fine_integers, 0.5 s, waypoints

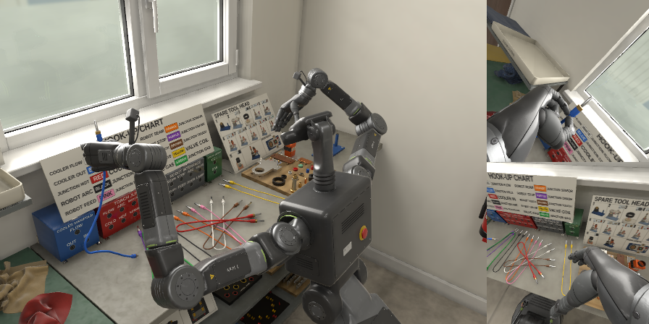R 396 -280 332, -27 55 -79, 94 -3 -34, 96, tips 15 -12 123, 21 106 124, 4 106 125, -13 107 122, -28 104 102. L 503 461 484, 82 -50 -27, -52 -85 0, 0, tips 17 -36 108, 19 -53 109, 7 -45 63, -10 -43 56, -22 -42 51. Base. Camera -433 992 974, 56 -68 -47, -77 -64 2
39557,-27963,33184,-18774,-16413,-2211,9600,1497,-1204,12306,2110,10564,12424,396,10632,12533,-1254,10668,12163,-2815,10436,10223,50253,46094,48396,21844,-6085,16610,0,1744,-3588,10840,1881,-5267,10904,653,-4511,6307,-1033,-4285,5610,-2167,-4166,5109,0,0,0

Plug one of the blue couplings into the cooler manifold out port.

39485,-27944,33211,-18771,-16407,-2209,9600,1492,-1200,12307,2112,10562,12425,393,10631,12533,-1256,10666,12164,-2816,10434,10224,43301,50535,35278,24665,-6632,13491,46,2183,-6417,8572,2541,-2805,8652,650,-4513,6300,-1066,-4322,5657,-2122,-4168,5114,-9,20,2
